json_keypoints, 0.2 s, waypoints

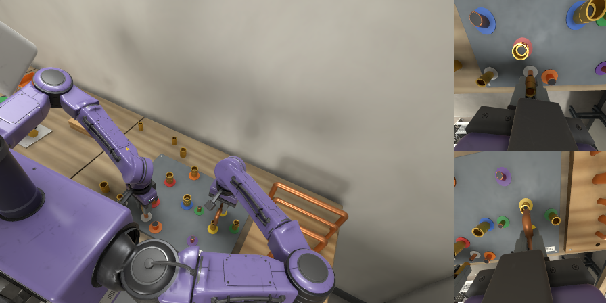R 408 -268 970, 0 0 -100, 0 -100 0, 13. L 301 -24 939, 0 1 -100, -26 -97 -1, 21. Base. Camera -39 -369 1741, 66 18 -73, 40 -91 14
{"right": {"points": [408.4, -268.0, 1090.4, 407.9, -251.4, 970.4, 407.9, -284.4, 970.4]}, "left": {"points": [301.0, -25.0, 1058.8, 295.6, -44.2, 938.7, 306.2, -4.5, 938.9]}, "base": [0.0, 0.0, 0.000]}

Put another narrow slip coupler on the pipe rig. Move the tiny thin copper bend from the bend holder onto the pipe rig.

{"right": {"points": [410.5, -262.1, 1090.5, 410.5, -252.5, 970.4, 409.9, -272.8, 970.5]}, "left": {"points": [300.2, -24.7, 1052.6, 297.4, -34.3, 932.6, 302.7, -14.5, 932.7]}}
